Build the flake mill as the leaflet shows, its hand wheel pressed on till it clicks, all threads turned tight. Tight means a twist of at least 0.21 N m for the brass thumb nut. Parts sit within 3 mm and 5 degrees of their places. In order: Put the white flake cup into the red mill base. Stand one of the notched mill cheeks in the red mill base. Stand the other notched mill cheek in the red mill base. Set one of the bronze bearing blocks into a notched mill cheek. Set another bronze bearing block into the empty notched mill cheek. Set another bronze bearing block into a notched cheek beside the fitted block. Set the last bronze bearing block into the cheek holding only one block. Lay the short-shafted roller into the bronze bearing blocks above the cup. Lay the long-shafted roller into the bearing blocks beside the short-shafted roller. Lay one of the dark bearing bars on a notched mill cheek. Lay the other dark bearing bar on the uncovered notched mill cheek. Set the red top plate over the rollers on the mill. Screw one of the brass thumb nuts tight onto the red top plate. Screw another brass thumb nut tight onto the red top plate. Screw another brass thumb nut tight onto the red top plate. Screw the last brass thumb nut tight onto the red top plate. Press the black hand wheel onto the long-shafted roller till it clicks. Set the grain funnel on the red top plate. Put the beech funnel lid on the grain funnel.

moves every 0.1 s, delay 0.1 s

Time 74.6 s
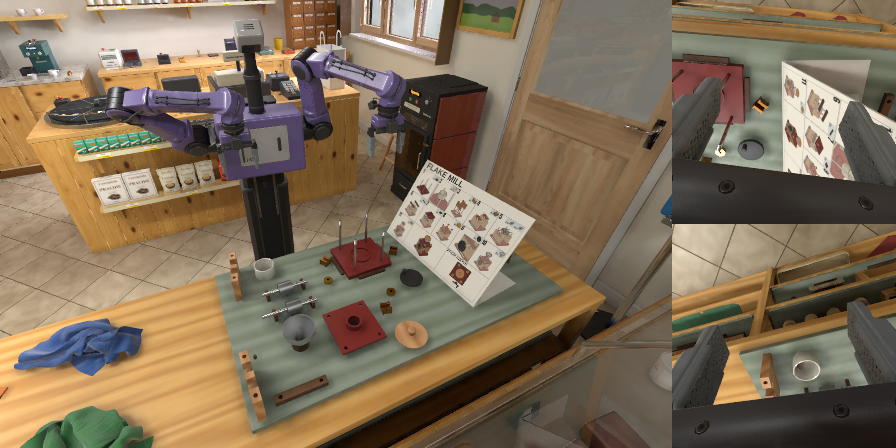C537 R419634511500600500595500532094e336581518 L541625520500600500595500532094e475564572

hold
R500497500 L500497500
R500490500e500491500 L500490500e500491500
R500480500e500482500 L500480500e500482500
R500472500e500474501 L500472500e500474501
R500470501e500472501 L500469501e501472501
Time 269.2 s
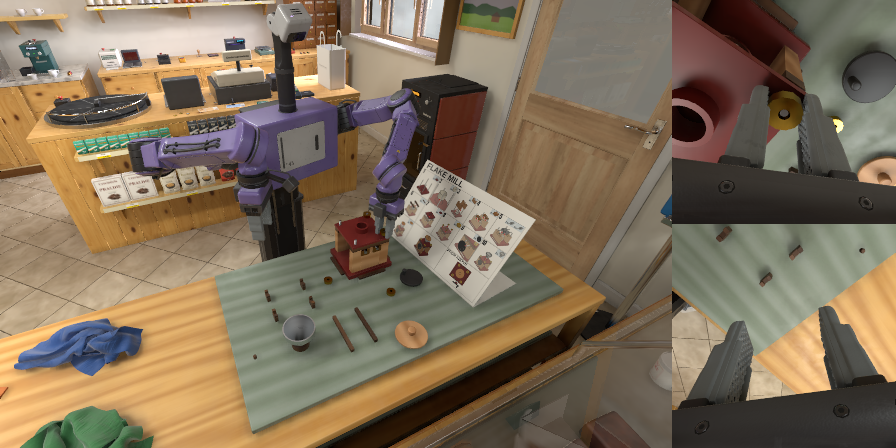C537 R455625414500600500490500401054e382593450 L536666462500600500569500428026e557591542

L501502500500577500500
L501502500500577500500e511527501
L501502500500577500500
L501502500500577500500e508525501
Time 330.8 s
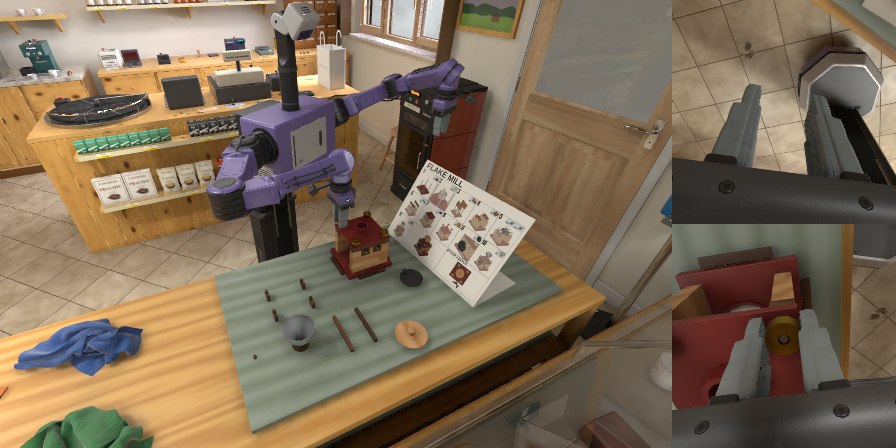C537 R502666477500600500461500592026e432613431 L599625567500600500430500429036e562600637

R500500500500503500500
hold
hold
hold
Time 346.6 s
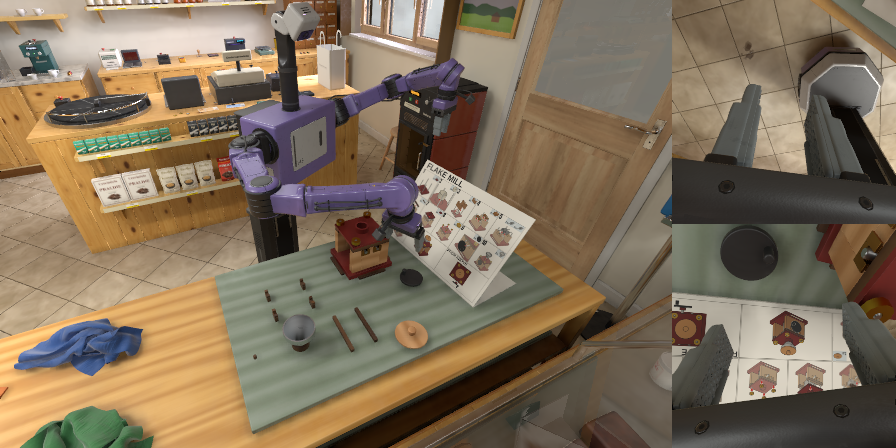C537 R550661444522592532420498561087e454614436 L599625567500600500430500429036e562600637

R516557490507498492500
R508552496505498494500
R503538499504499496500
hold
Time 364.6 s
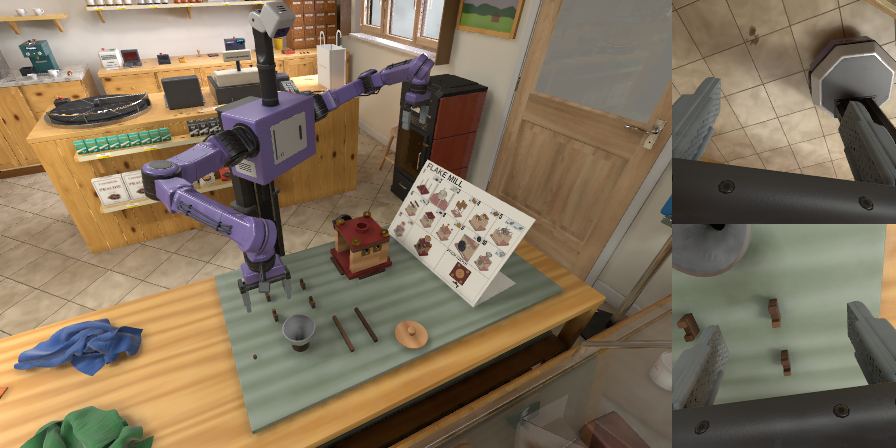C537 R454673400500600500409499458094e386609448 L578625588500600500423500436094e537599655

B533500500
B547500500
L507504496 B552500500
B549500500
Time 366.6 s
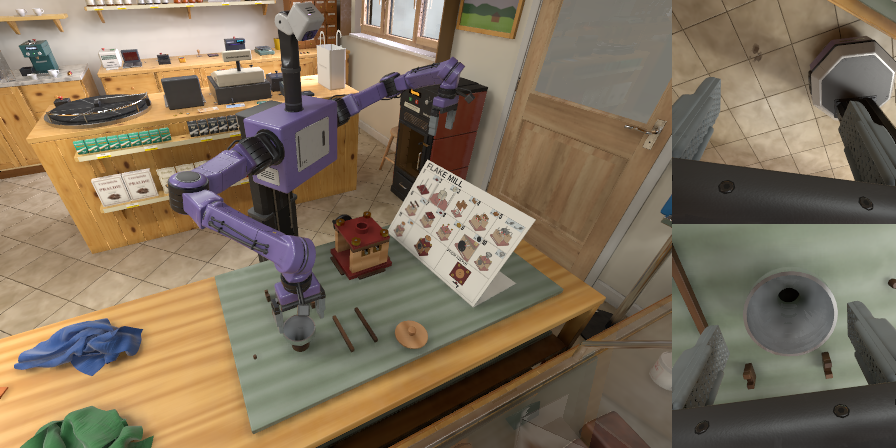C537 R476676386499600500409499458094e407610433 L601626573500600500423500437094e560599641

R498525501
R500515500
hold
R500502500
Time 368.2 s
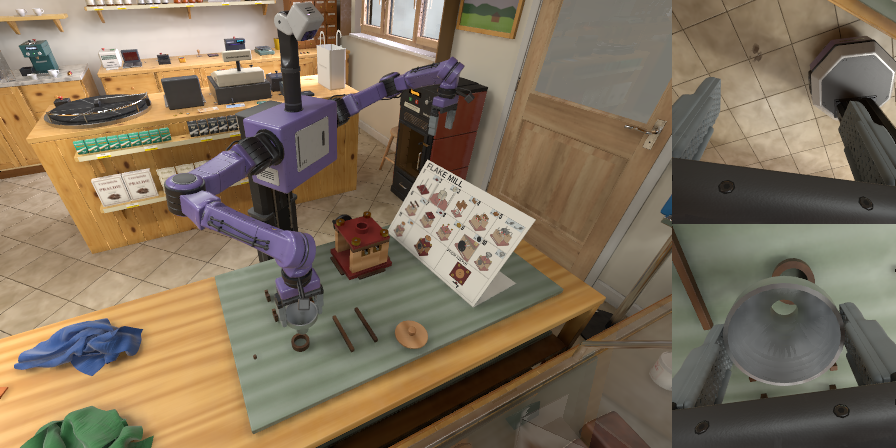C537 R477673391500600500409500458083e406611434 L601625573500600500423500437094e560599641

R529468558
R530471561
R530472562
R530473563
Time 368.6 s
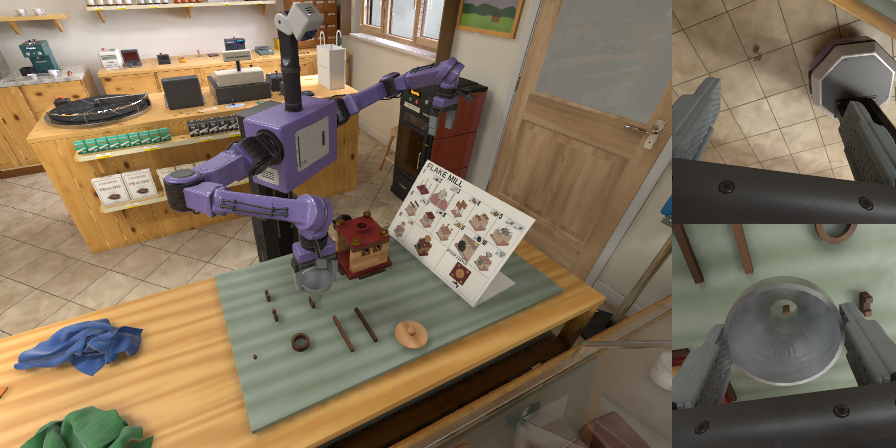C537 R487662409500600499409499458083e406608434 L601625573500600500423500436094e560599641

R530473563
R531473563
R531473562
R531473562
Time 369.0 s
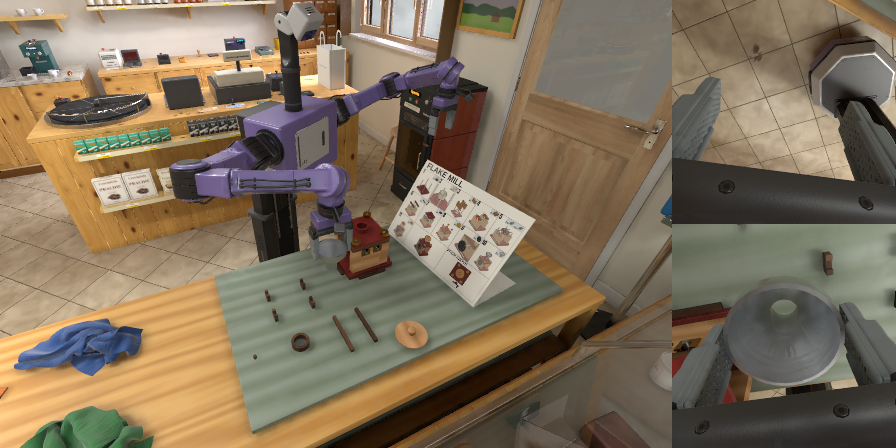C537 R497653429499600499409499458083e412601433 L601625573500600500423500437094e560599641

R530474562
R530474563
R531476564
R531480564
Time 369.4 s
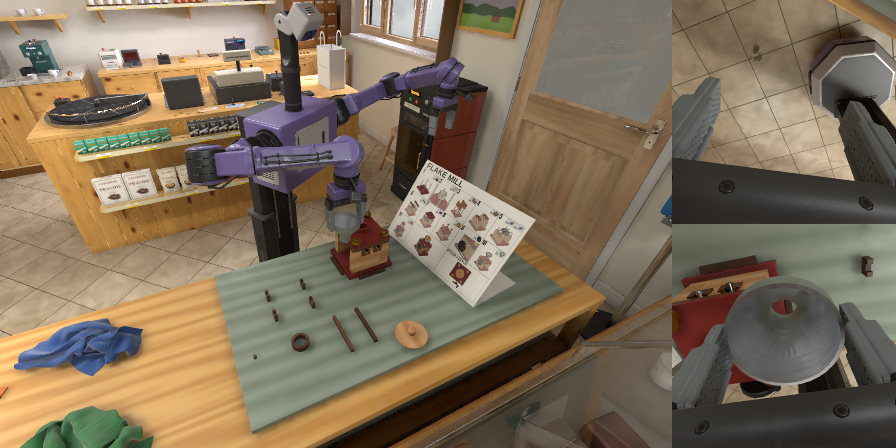C537 R507644449499600499409499458083e423591434 L601625573500600500423500437094e560599641

R530494561
R527508555
R519520539
R510524522
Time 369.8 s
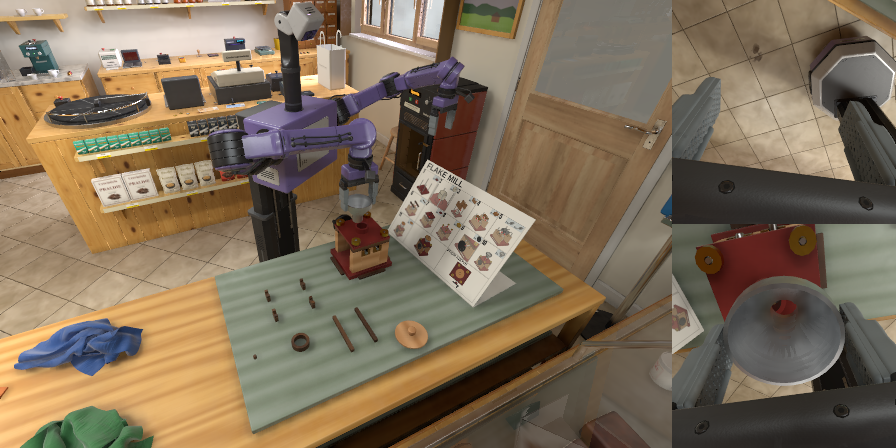C537 R516642468499600499409499458083e437583437 L601626573500600500423500436094e560599641

R503518508
R500510502
hold
hold
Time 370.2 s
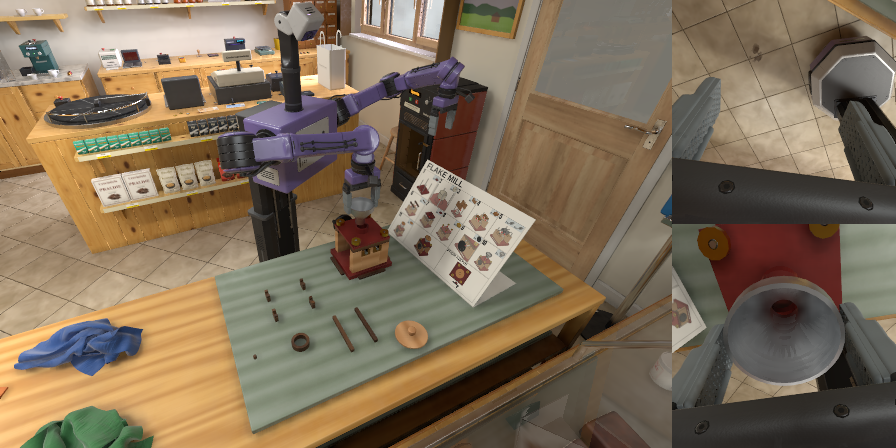C537 R518648471500600500409500458083e442584437 L601625573500600500423500437094e560599641

hold
hold
R500503502
R500506504
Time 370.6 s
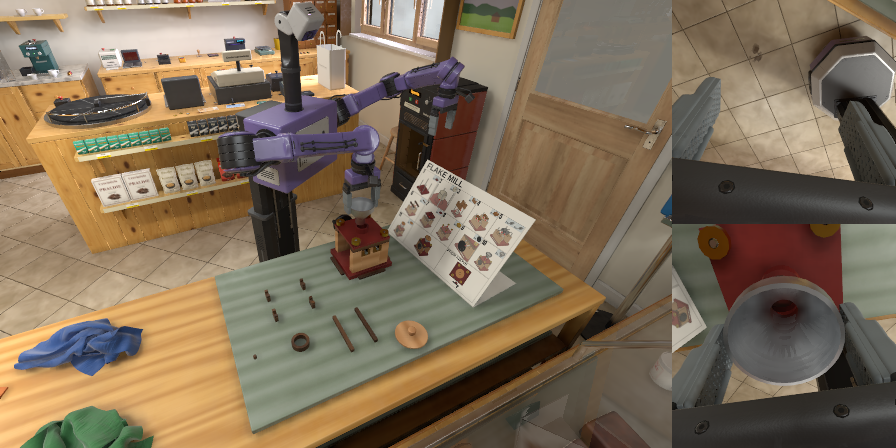C537 R518648471500600500409500458083e442584437 L601626573500600500423500436094e560599641

R500508504
R500509503
R500509501
R500511501
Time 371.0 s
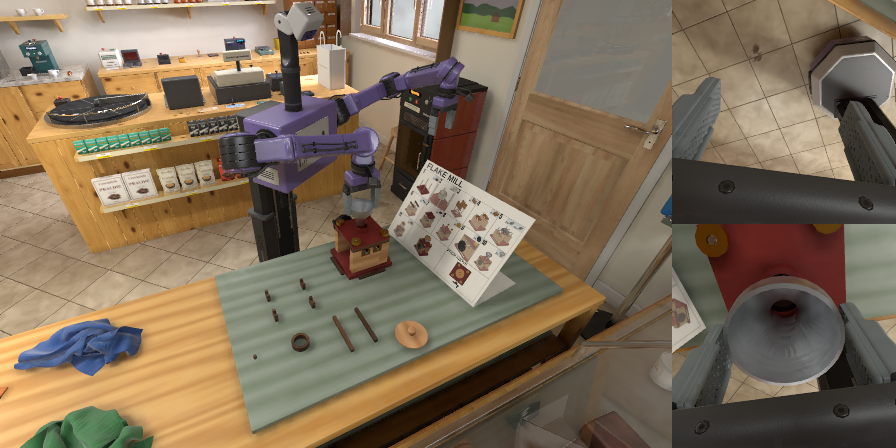C537 R518649472500600499409500458083e443585436 L601625573500600500423500437094e560599641

hold
hold
hold
R500507500
R500504501
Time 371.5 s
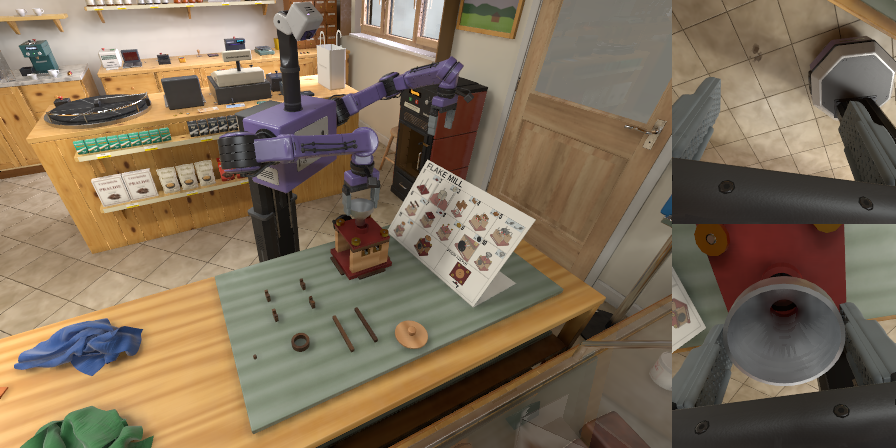C537 R518650473500600499409500458083e443585436 L600625573500600500423500437094e560599641

R500503501
hold
hold
hold
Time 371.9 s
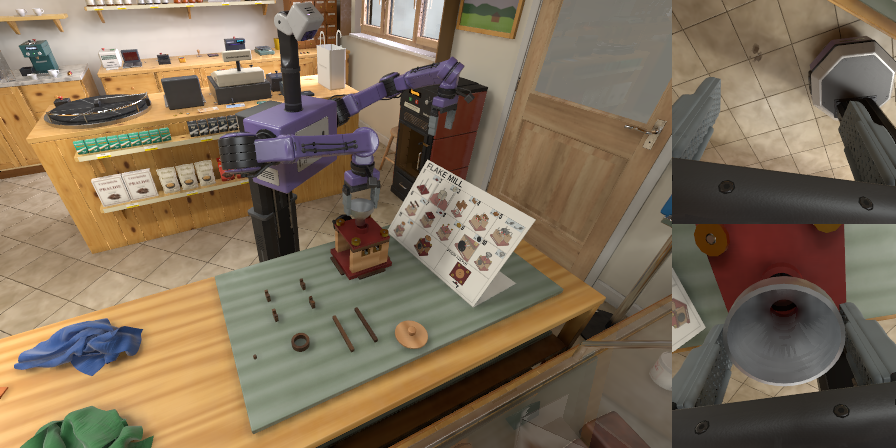C537 R518650473500600499409500458083e443585437 L601625573500600500423500436094e560599641

R500503500
R501503498
hold
hold
hold
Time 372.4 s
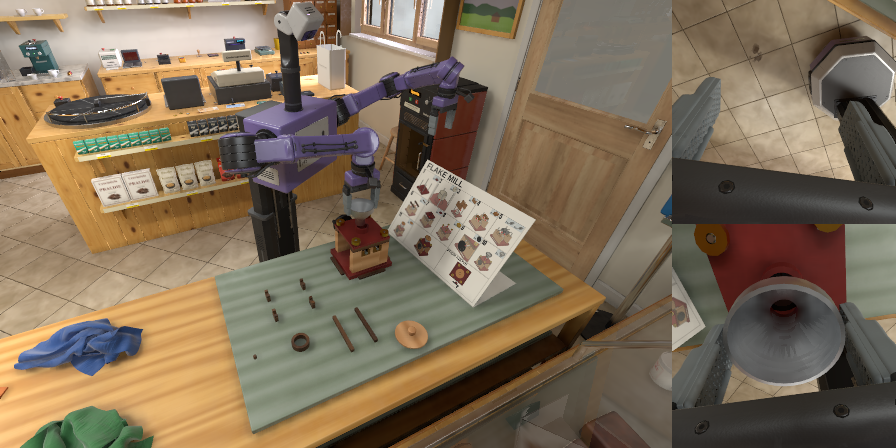C537 R518650473500600500409500458083e443585436 L601625573500600500423500436094e560599641

R500503499
R499503499
hold
R499503499500500500500
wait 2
R500503500
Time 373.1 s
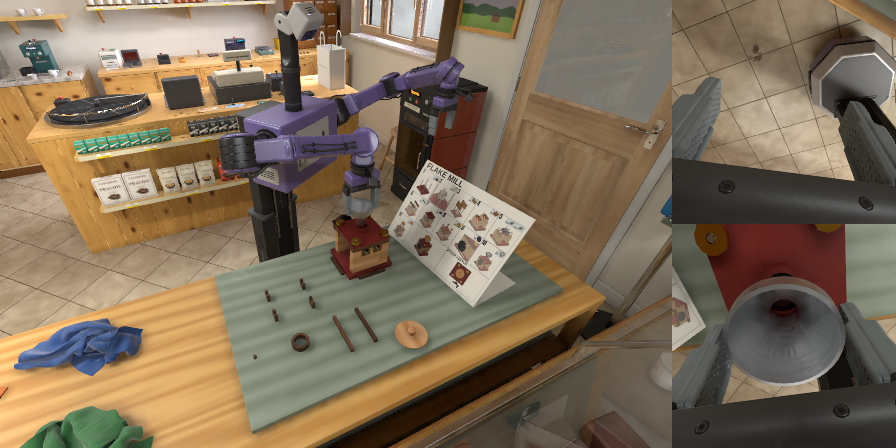C537 R518650473500600500409500458083e443585436 L601625573500600500423500436094e560599641

R502503500
hold
hold
hold
hold
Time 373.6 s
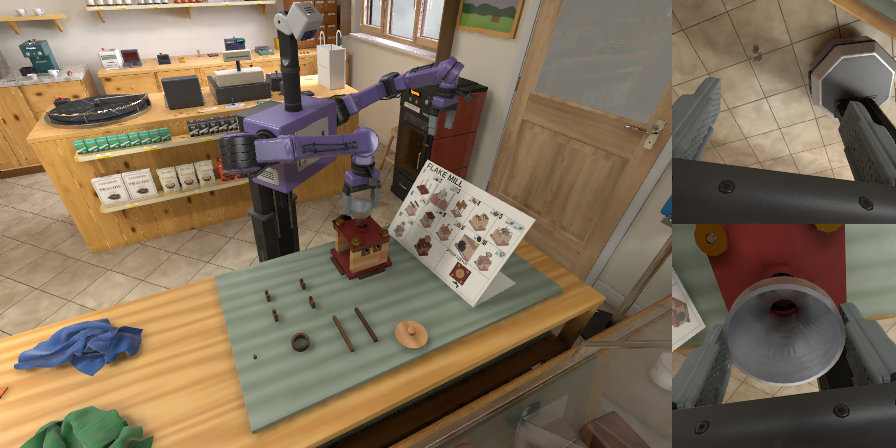C537 R518650473500600500409500458083e443585436 L601625573500600500423500437094e560599641

R501503501
R501503502
hold
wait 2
R499503501
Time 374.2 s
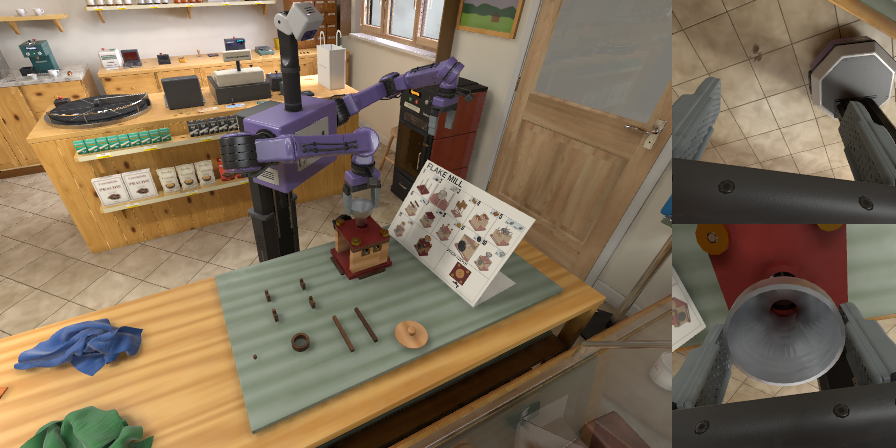C537 R518650473500600500409500458083e444585437 L601625573500600500423500437094e560599641

R498503501
hold
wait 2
R498503500
R497503499
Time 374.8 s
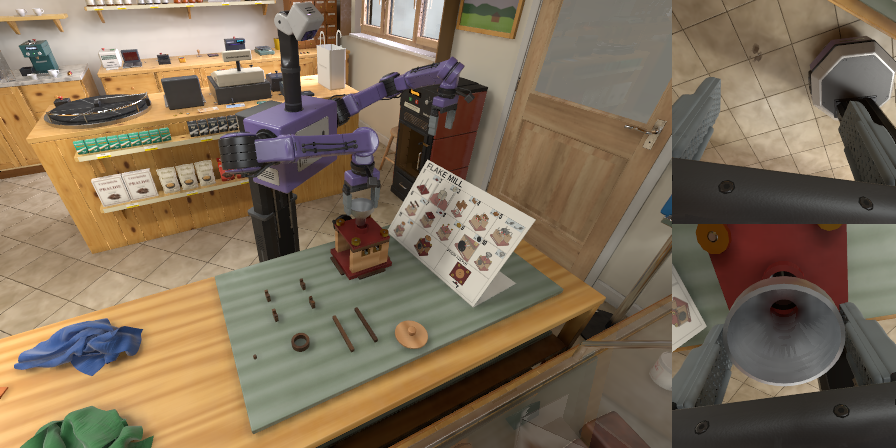C537 R518650473500600500409500458083e443585436 L601625573500600500423500436094e560599641

hold
hold
hold
hold
R498503498
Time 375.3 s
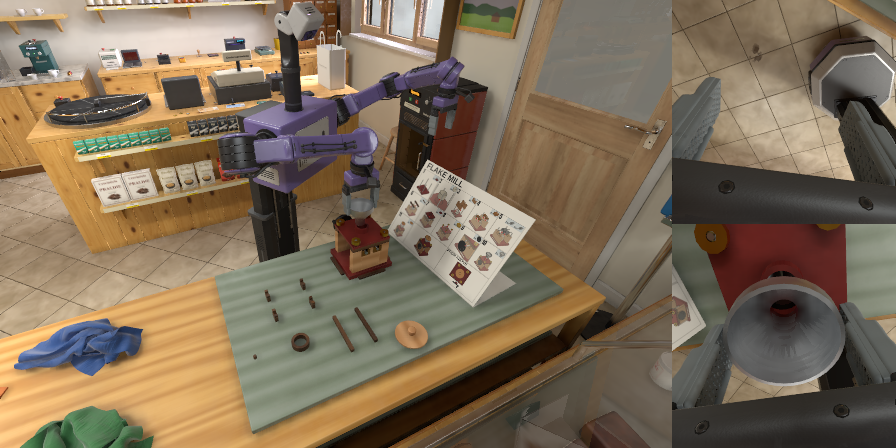C537 R518650473500600500409500458083e443585436 L601625573500600500423500436094e560599641

R498503497
hold
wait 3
R500503498
R501503497
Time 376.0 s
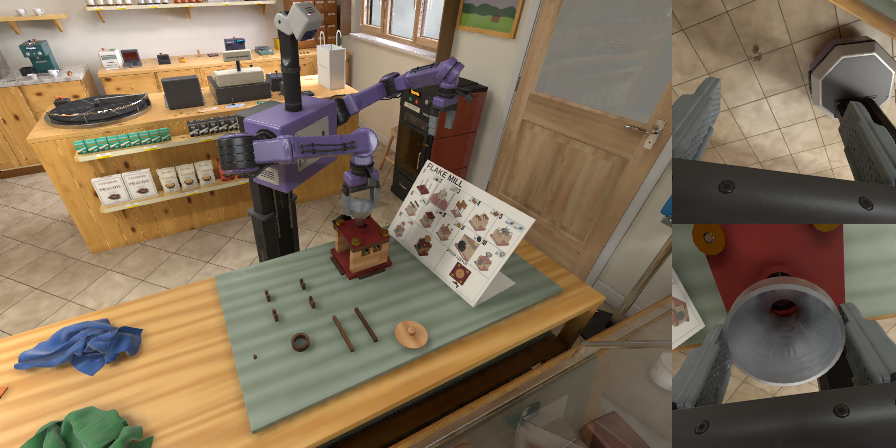C537 R518650473500600500409500458083e442585436 L601625573500600500423500437094e560599641

hold
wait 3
R502503498
R503503498
hold
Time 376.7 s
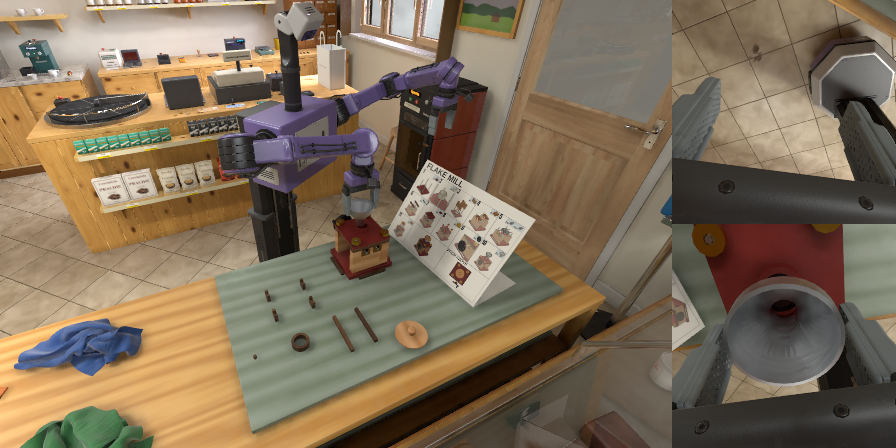C537 R518650472500600501409500458083e443585436 L601625573500600500423500437094e560599641

hold
hold
R502503500
R503503501
hold
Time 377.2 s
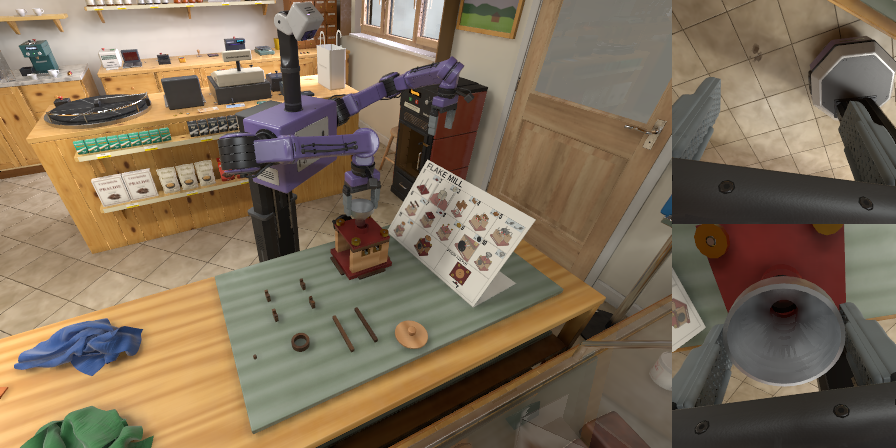C537 R518650472500600500409500458083e443585436 L601625573500600500423500437094e560599641

hold
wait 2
R501503501
R501503502
hold
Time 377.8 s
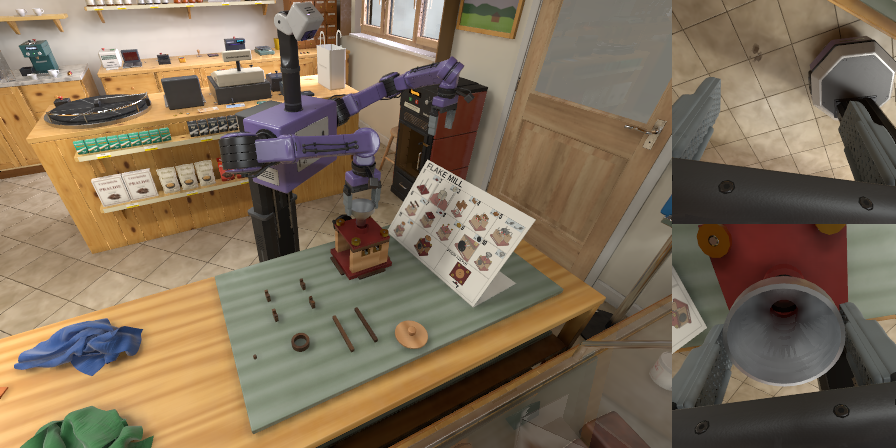C537 R519650472500600500409500458083e444585437 L601625573500600500423500437094e560599641

hold
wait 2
R499499500
R497495500
R497494500
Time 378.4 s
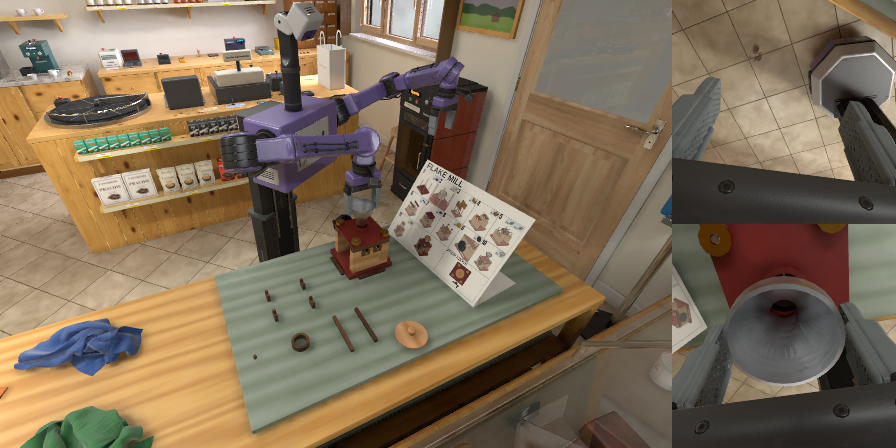C537 R519650473500600500409500458083e444585437 L601625573500600500423500436094e560599641

hold
hold
hold
hold
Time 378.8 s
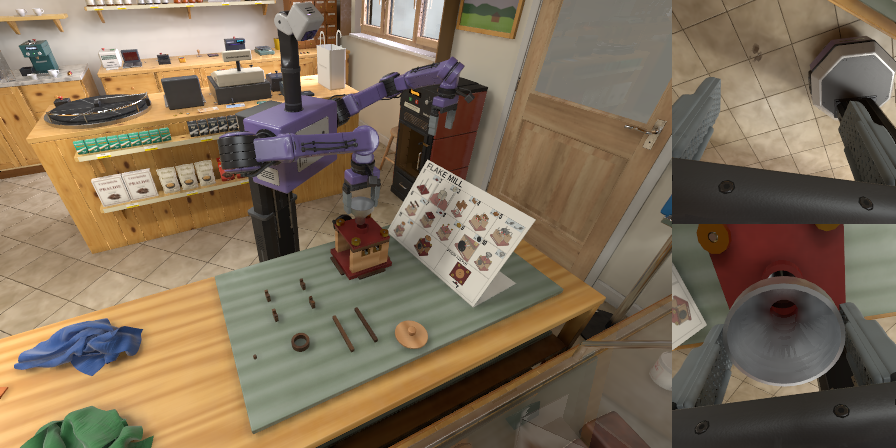C537 R518648473500600500409500458083e443585437 L601625573500600500423500436094e560599641

R500502499
R500505499
R500507499
R500508500
R500509500
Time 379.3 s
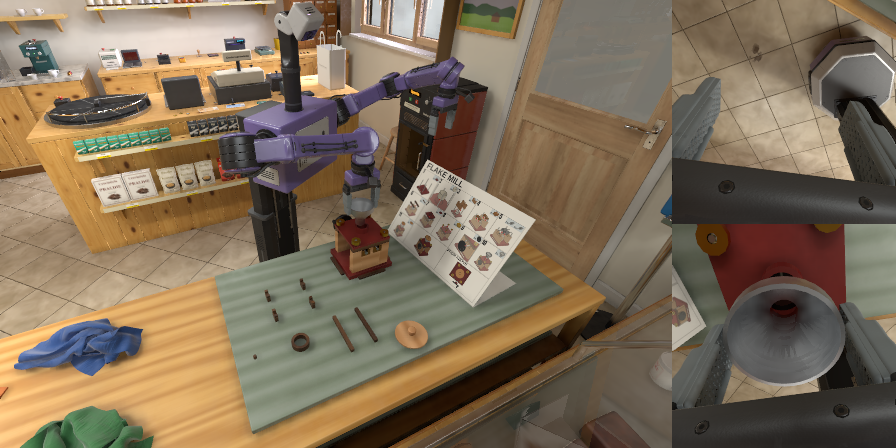C537 R518649472500600500409500458083e443585436 L601625573500600500423500437094e560599641

R500510500
R500510500500500500500
hold
hold
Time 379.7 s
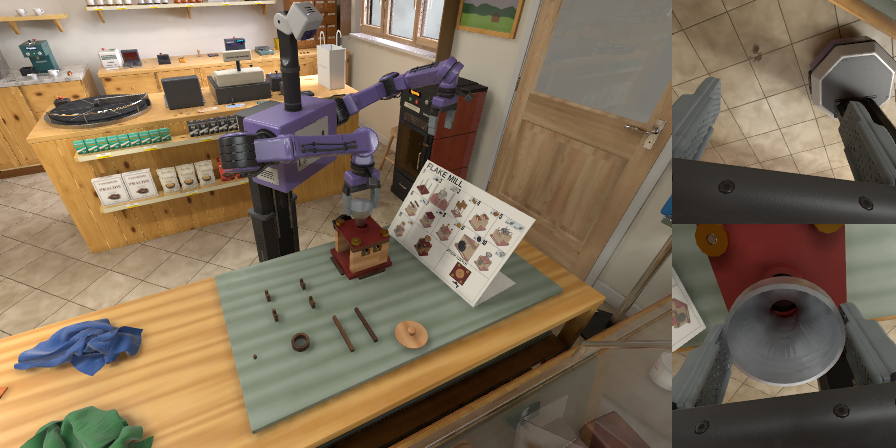C537 R518650473500600499409500458083e443585436 L600625573500600500423500437094e560599641

R500507500
R499504501
R499503501
hold
hold
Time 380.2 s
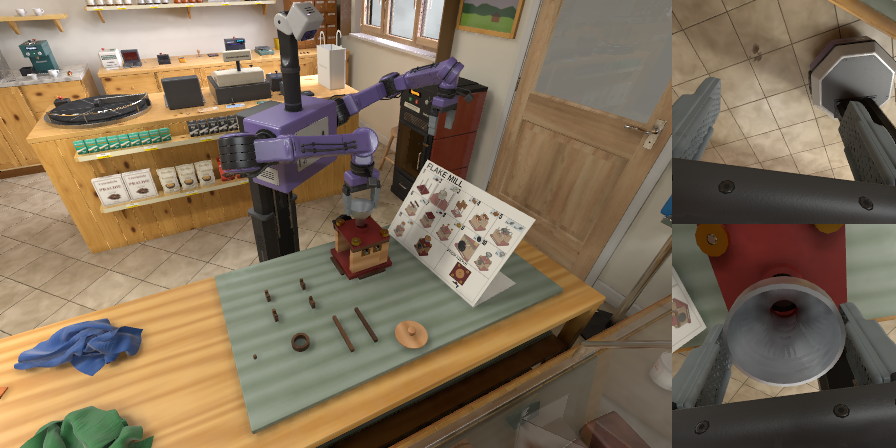C537 R518650473501600499409500458083e443585436 L601625573500600500423500437094e560599641

hold
R500503500
R501503498
hold
hold
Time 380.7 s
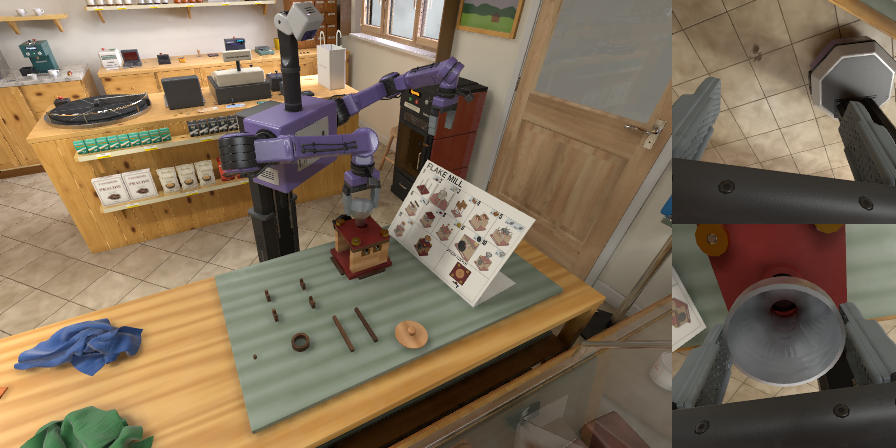C537 R518650473500600500409500458083e443585436 L601625573500600500423500436094e560599641

hold
R499503499
hold
R498503499
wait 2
R500503500
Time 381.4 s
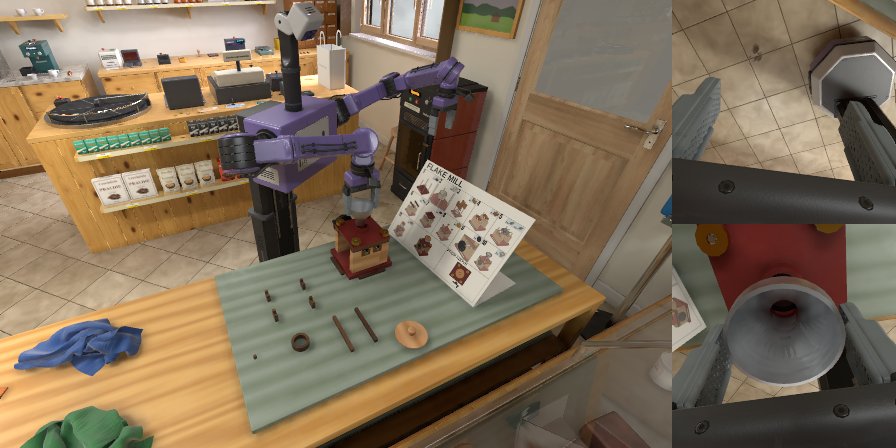C537 R518650472500600500409500458083e443585436 L601625573500600500423500436094e560599641

R501503500
hold
hold
R501503500
hold
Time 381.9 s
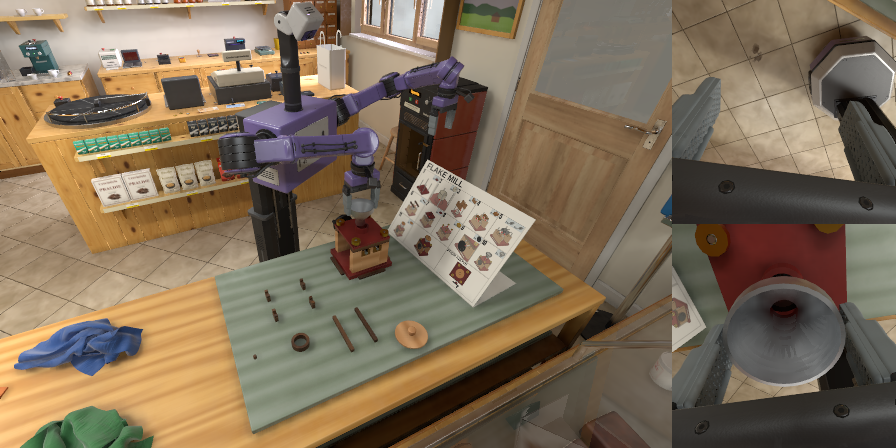C537 R518650472500600500409500458083e443585436 L601625573500600500423500437094e560599641

hold
R501503501
R501503502
hold
hold
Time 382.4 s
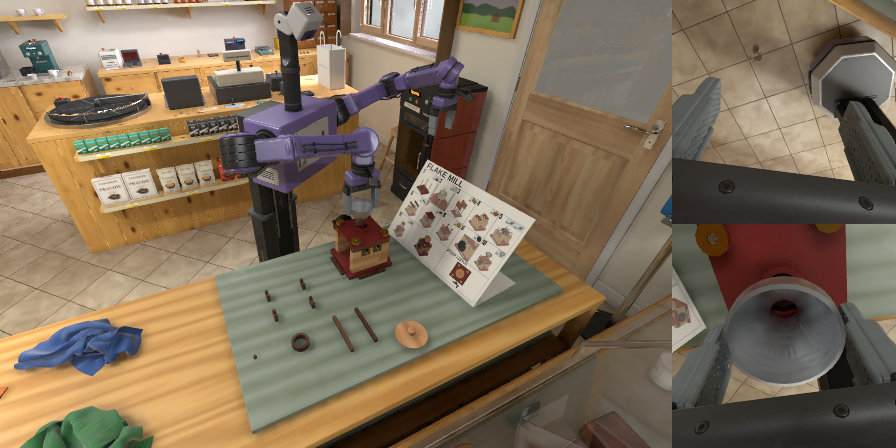C537 R518650473500600500409500458083e443585437 L601625573500600500423500437094e560599641

hold
R500503501
hold
hold
R499503501
R498503501
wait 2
R498503501
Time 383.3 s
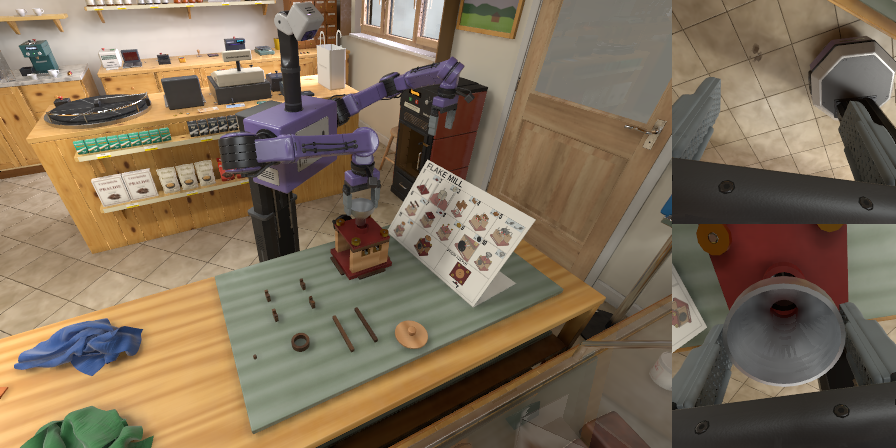C537 R518650473500600499409500458083e443585437 L601625573500600500423500436094e560599641

hold
hold
R497503500
R497503499
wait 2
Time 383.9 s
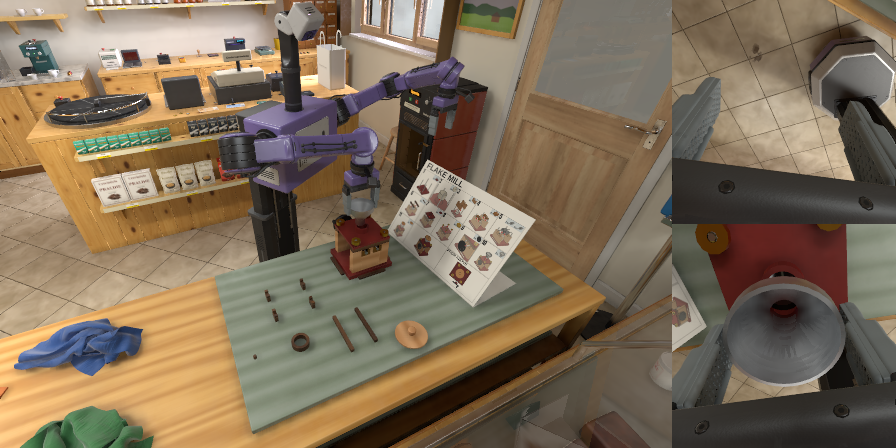C537 R518650473501600500409500458083e443585436 L601625573500600500423500436094e560599641

hold
hold
R498503498
R498503497
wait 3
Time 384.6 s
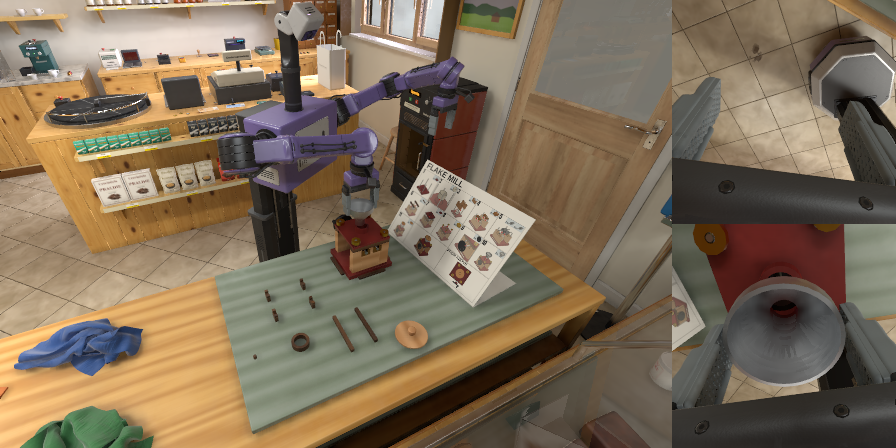C537 R518650473500600500409500458083e442585436 L601625573500600500423500436094e560599641

hold
R500503498
R501503497
hold
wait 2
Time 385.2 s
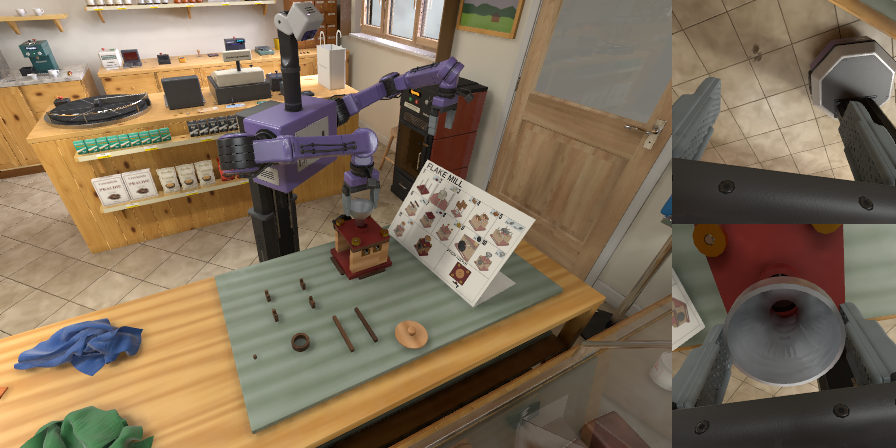C537 R518650472500600500409500458083e442585436 L601625573500600500423500437094e560599641

R502503498
hold
R503503499
R502503499
hold
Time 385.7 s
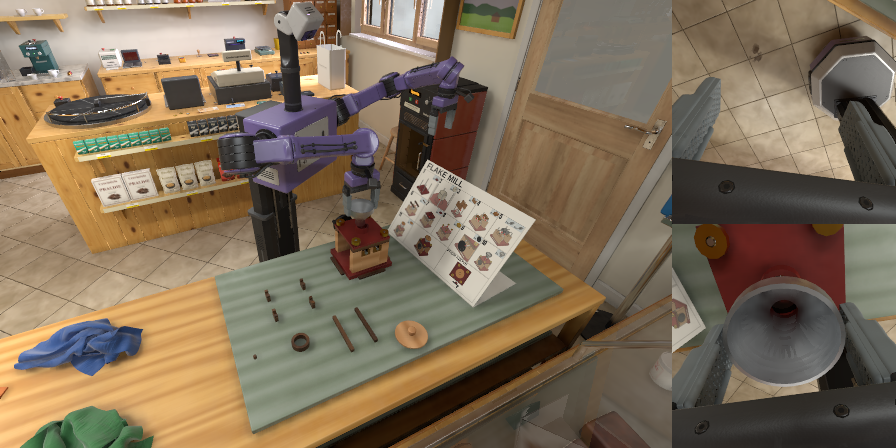C537 R518650472500600500409500458083e443585436 L601625573500600500423500437094e560599641

hold
R502503500
R502503501
hold
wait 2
